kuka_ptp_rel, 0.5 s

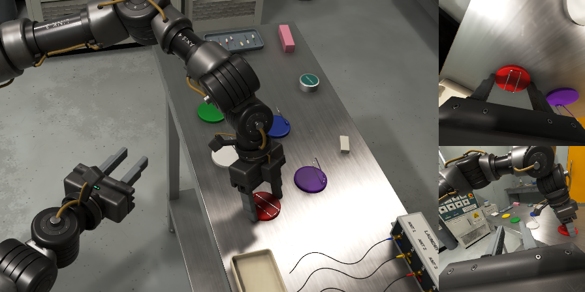R joints 84 4 -83 94 -12 2 -95, 473 260 157, -4 100 -8, 100 4 0, 33. L joints -66 141 58 71 -62 16 112, 682 407 15, 32 -7 -95, 22 98 0, 68. Torso joints 555. Camera 922 -295 948, -31 61 -73, 87 50 5

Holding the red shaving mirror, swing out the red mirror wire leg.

R: PTP_REL {A1 -0.87, A2 0.15, A3 0.00, A4 0.09, A5 0.84, A6 0.08, A7 -0.67}
L: PTP_REL {A1 9.08, A2 3.39, A3 -5.01, A4 -4.07, A5 -6.08, A6 11.82, A7 -15.59}
L: GRIP(58.2)
